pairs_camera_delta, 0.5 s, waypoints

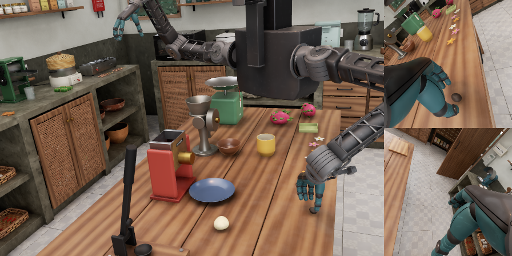R -278 -416 1638, 9 93 35, -77 29 -56, 96, tips 15 -12 123, 21 106 124, 4 106 125, -13 107 122. L 387 236 1158, 9 93 36, 6 35 -93, 47, tips 15 -16 125, 21 -77 125, 4 -77 125, -12 -78 121. Base. Camera 1548, -9 -93 -35

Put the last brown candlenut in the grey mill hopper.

L: position x=+6 y=+17 z=+7 grip=-13 thumb thumb_x=+0 thumb_y=-6 thumb_z=+0 index index_x=+0 index_y=+6 index_z=+0 middle middle_x=+0 middle_y=+6 middle_z=+0 ring ring_x=+0 ring_y=+5 ring_z=+0 | base forward=+0 left=+0 turn_left=+0.0
